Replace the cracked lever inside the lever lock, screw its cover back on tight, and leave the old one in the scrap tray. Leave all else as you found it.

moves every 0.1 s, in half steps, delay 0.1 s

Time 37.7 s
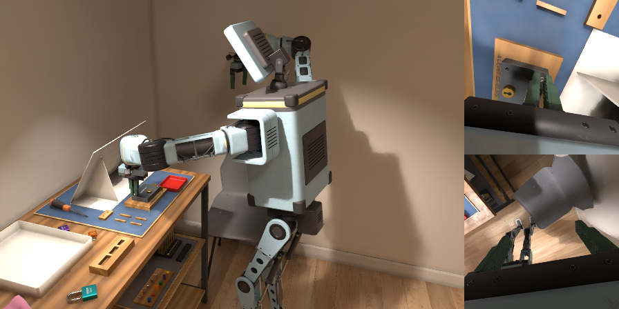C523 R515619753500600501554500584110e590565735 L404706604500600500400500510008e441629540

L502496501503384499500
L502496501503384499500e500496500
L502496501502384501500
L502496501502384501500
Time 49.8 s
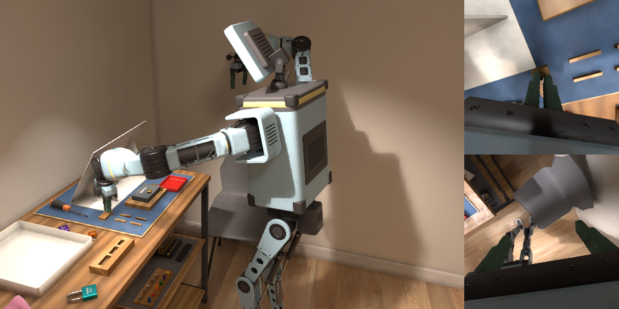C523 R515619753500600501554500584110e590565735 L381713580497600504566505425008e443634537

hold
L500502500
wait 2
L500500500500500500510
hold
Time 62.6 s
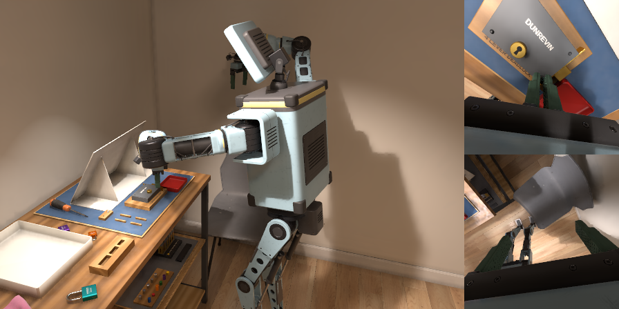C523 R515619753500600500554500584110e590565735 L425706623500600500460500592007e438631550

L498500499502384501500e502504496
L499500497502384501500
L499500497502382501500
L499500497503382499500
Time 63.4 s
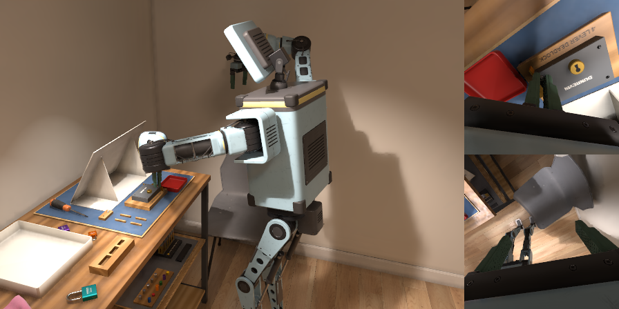C523 R515619753500600500554500584110e590565735 L424706623500600500419500441007e439634550

L503500499503384499500
L503500499501384498500e500504500
L503500499501384498500
L504500500503384499500
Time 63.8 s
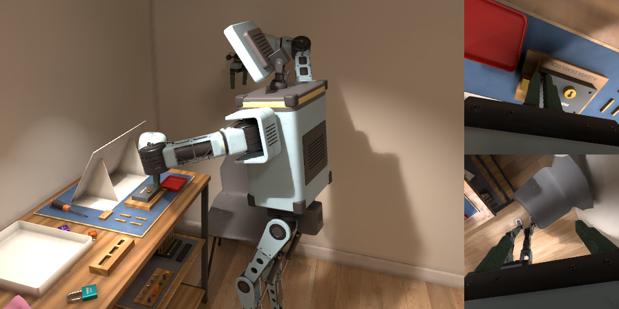C523 R515619753500600501554500584110e590565735 L424706622500600500495500400007e440636549

L504500502503384499500
L504500502503382499500
L504500502503386499500e502506501
L503500504503398499500
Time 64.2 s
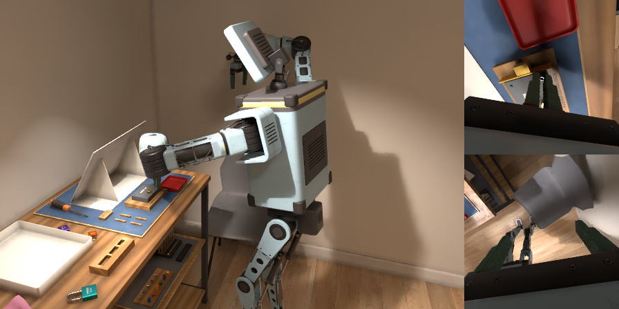C523 R515619752500600501554500584110e590565735 L424706622499600500575500434007e440639549

L503500504503416499510
L503500504503452499508
hold
hold
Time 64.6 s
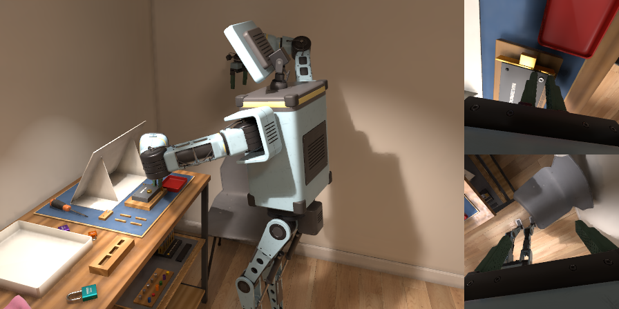C523 R515619753500600500554500584110e590565735 L425706623500600500598500478015e441640549

L500500500500508500500
L500502500500550500500
L500500500498594499500
L500500500497612501500e496484503
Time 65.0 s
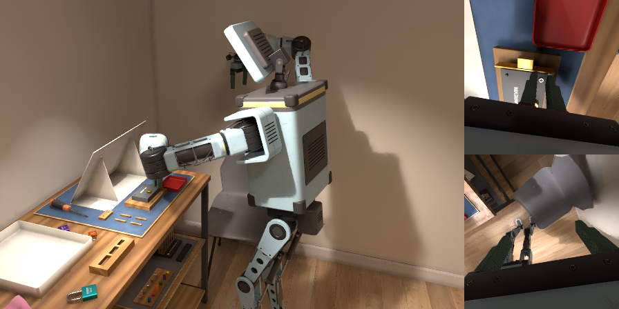C523 R515619753500600501554500584110e590565735 L425706623500600500589500454015e441640549

L500500500497616501500
L498500499497618501500
L500500500498618499500
L500498500498616499500
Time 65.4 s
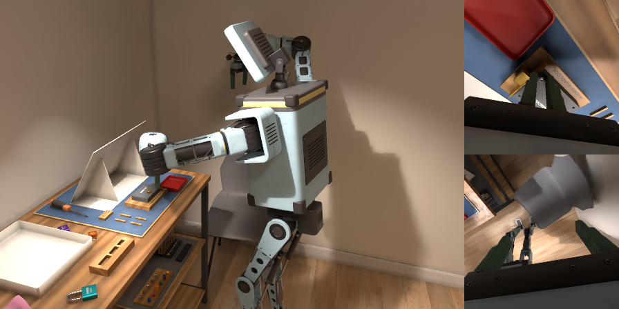C523 R515619753500600500554500584110e590565735 L424706623500600500520500402015e440637549

L500500500498616499500
L500500500499616502500
L500500500499616502500e497486501
L501500498497616501500
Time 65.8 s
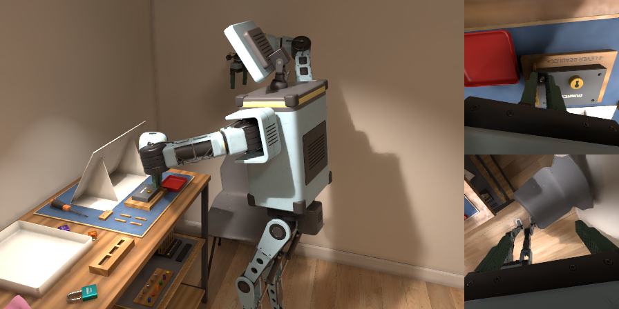C523 R515619753500600501554500584110e590565735 L425706623500600500436500423015e440636549

L500500500498616499500
L500500500498618499500
L500500500497618501500
L500500500497616501500
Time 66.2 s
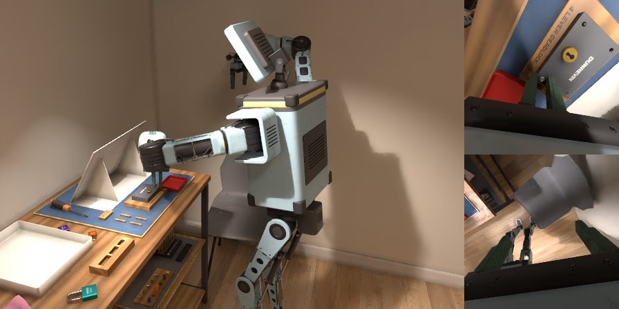C523 R515619753500600500554500584110e590565735 L424706623500600500400500502015e439634550

L500500500498616499500e497488501
L500500500498616499500
L498500499498616499500
L501500498498616499500
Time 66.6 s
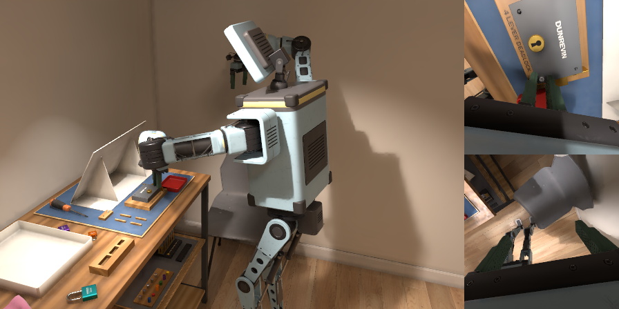C523 R515619753500600501554500584110e590565735 L425706623500600500438500579015e439632550

L500500500499616502500
L500500500499616502500
L500500500498618499500e498488504
L500500500498618499500
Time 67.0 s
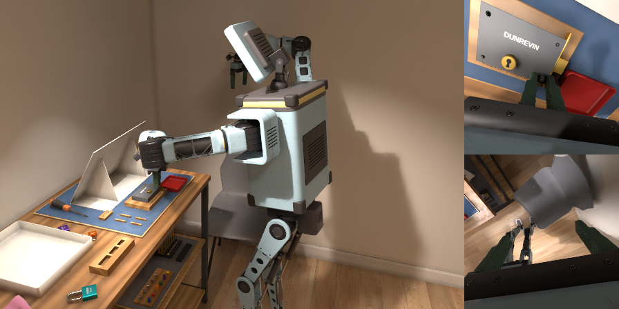C523 R515619753500600501554500584110e590565735 L425706622500600500523500597015e439631550

L500500500497614501500
L500500500497602501500
L500500500497582501484
L500500500500548500500
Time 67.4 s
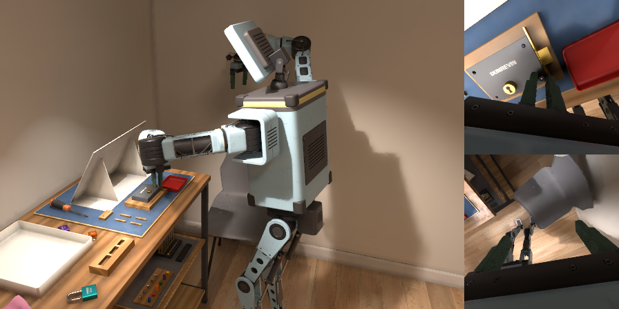C523 R515619753500600500554500584110e590565735 L425706623500600500586500550015e438629550

L500500500500516500500
hold
hold
hold
L500500500500450500500
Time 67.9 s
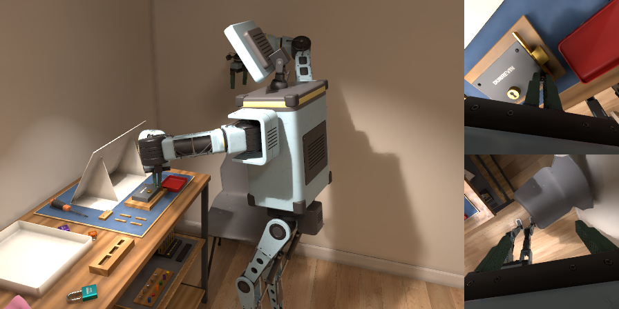C523 R515619753500600501554500584110e590565735 L424706623500600500593500538008e438629550

L500500500503400499500e500500500
L500500500503386499500
L500500500503384499500
L500500500502384501500
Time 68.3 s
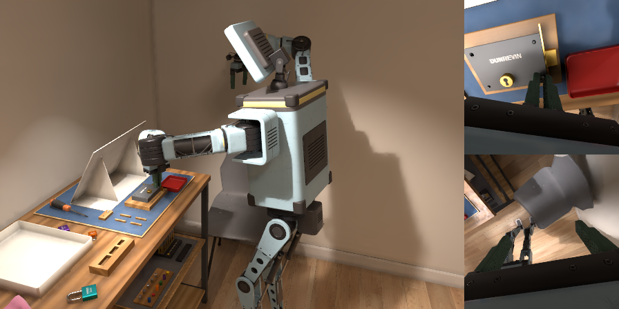C523 R515619753500600501554500584110e590565735 L425706623500600500556500583008e438630550

L500500500502384501500
L500500500503384499500e501504498
L500500500503384499500
L498500499503382499500
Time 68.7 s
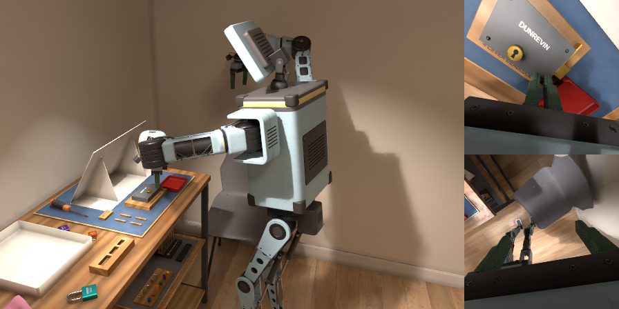C523 R515619753500600501554500584110e590565735 L425706623500600500470500595008e439631550

L498500499503382499500
L501500498502384501500e501502498
L501500498502384501500
L501500498500384500500
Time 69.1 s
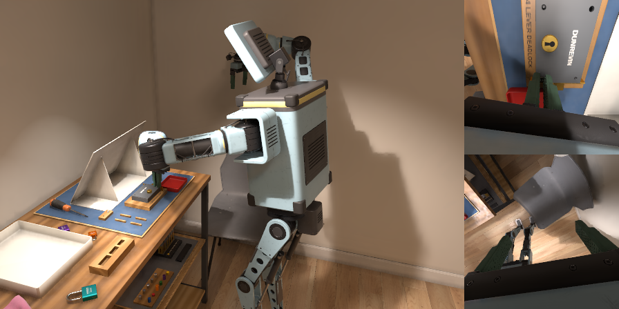C523 R515619753500600500554500584110e590565735 L424706623500600500407500536008e439633550

L501500498501384498500
L501500498503384499500
L501500498503384499500e501504498
L503500499501384498500
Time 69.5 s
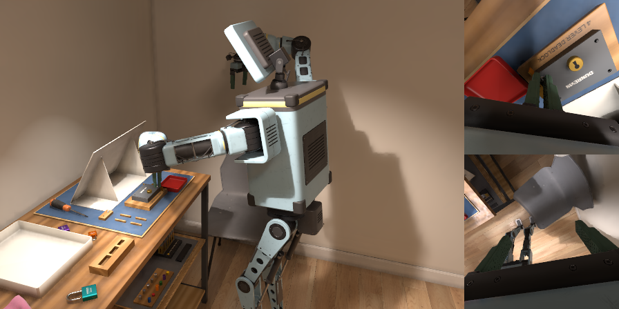C523 R515619753500600500554500584110e590565735 L424706623500600500413500450008e440635549

L503500499501382498500
L503500499501382498500
L502500501503384499500e500504500
L502500501502384501500
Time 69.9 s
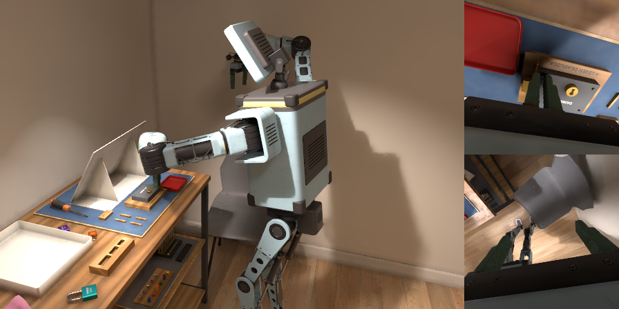C523 R515619753500600500554500584110e590565735 L424706622500600500485500401008e440637549

L502500501501384498500
L502500501503384499500
L504500502503386499500
L501500503503398499500e502504501
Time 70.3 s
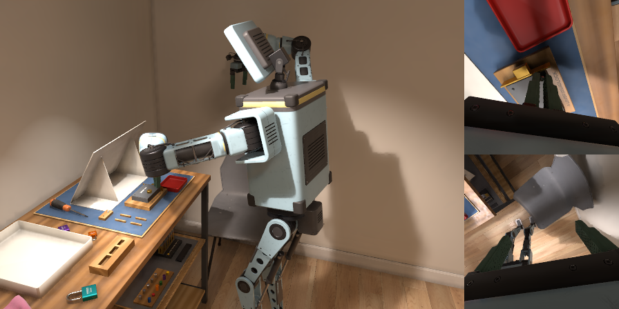C523 R515619753500600501554500584110e590565735 L424706622500600500567500426008e440638549

L501500503503418499510
L501500503503452499508
hold
L500498500500498500500
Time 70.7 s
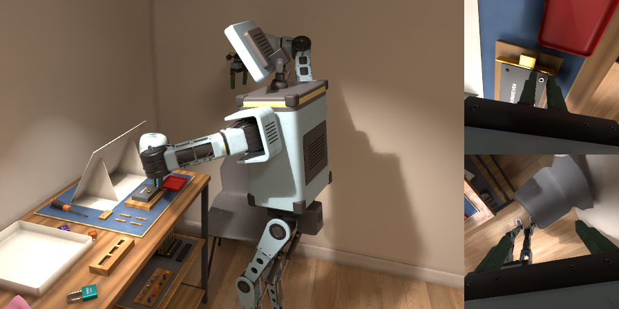C523 R515619753500600500554500584110e590565735 L425706623500600500597500477018e441639549

L500498500500508500500
L500500500498550499500
L500502500497594501500
L500500500499614502500
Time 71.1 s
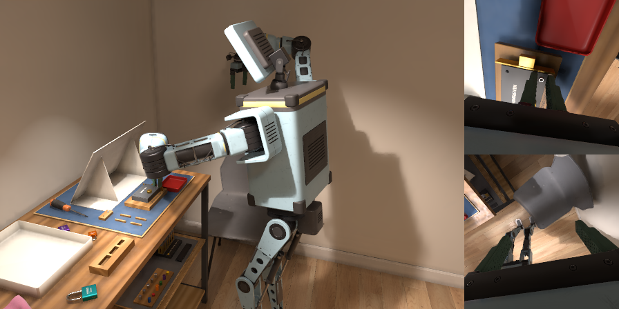C523 R515619753500600501554500584110e590565735 L425706623500600500593500463016e441639549

L498498499497616501500
L499500497497616501500e495486502
L500502500498616499500
L500500500498616499500
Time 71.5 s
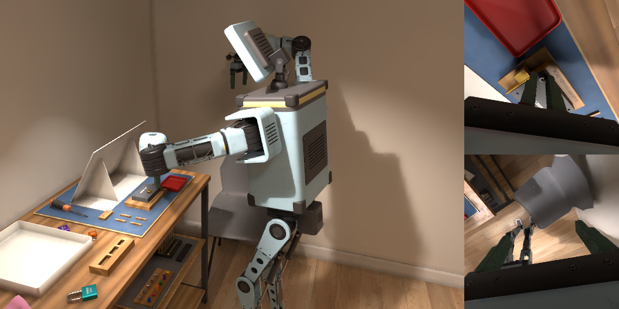C523 R515619753500600501554500584110e590565735 L424706622500600500531500405016e440637549

L500498500499618502500
L501500498499618502500
L500500500497616501500
L500500500498616499500e498486504
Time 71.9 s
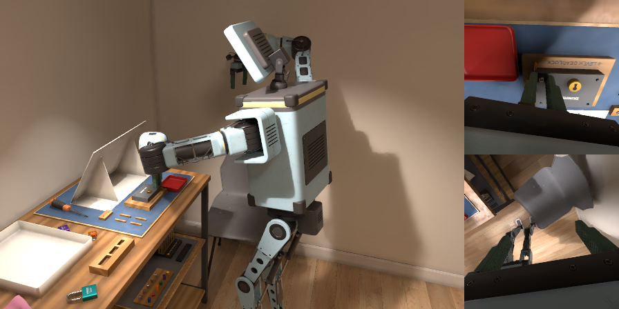C523 R515619753500600501554500584110e590565735 L425706622500600500445500417016e439636549

L500500500498616499500
L500500500497616501500
L501502498497616501500
L500498500498616499500
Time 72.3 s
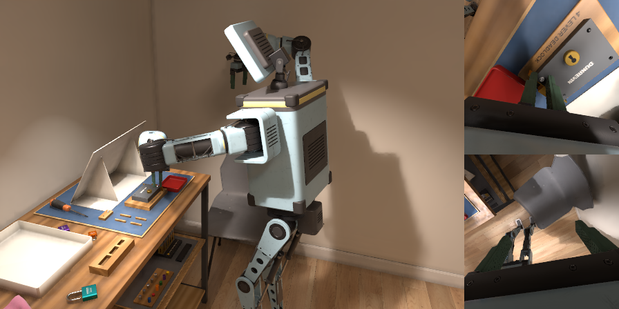C523 R515619753500600500554500584110e590565735 L425706622500600500400500490016e439633550

L500500500498616499500
L499502502498618499500
L500500500500618500500e496488503
L500498500499616502500
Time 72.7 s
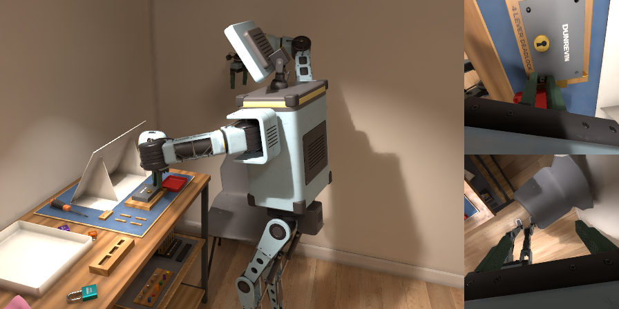C523 R515619753500600501554500584110e590565735 L425706622500600500430500572016e439633550

L501500498497616501500
L500500500498616499500
L500500500498616499500
L498500499497616501500
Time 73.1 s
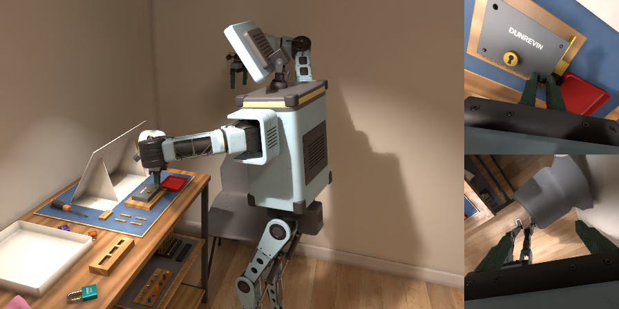C523 R515619753500600501554500584110e590565735 L425706623500600500512500599016e438631550

L500500500497614501500e498488504
L500500500497602501500
L500500500498584499484
L500500500500548500500
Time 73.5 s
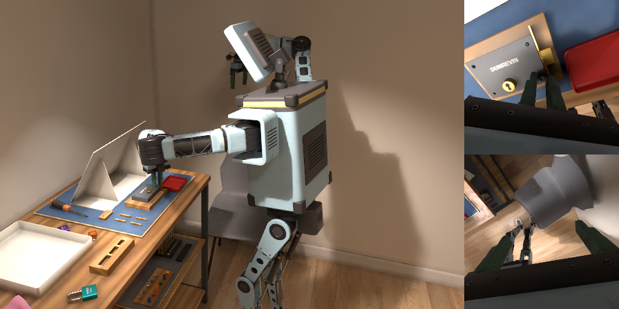C523 R515619753500600501554500584110e590565735 L425706623500600500582500557016e438629550

L500500500500516500500
hold
hold
hold
